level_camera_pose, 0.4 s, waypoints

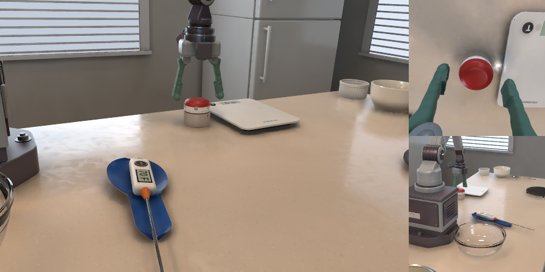R -7 215 863, 0 100 0, 96 0 27, 88. Camera 290, 1 35 94, 100 -3 0
R498554466500600500596500527088

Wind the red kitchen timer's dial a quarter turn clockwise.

R498559466500600500596500527050
